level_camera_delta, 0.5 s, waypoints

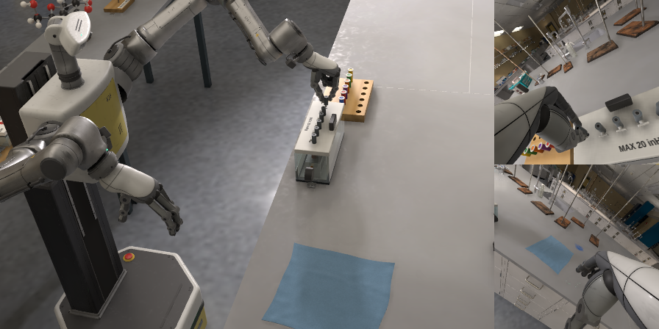R -290 880 973, 0 100 0, 96 0 -29, 104, tips 9 -10 133, 25 112 135, 7 113 135, -11 113 131. L 145 1023 1623, 0 100 0, -100 0 1, 0, tips 17 -38 134, 17 -61 136, 7 -48 68, -11 -47 60. Base. Camera 1184, -6 61 79, 100 9 0

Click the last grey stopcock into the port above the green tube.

R500500500 L498512500t503464482i508538477m500500500r500500500 B500500500
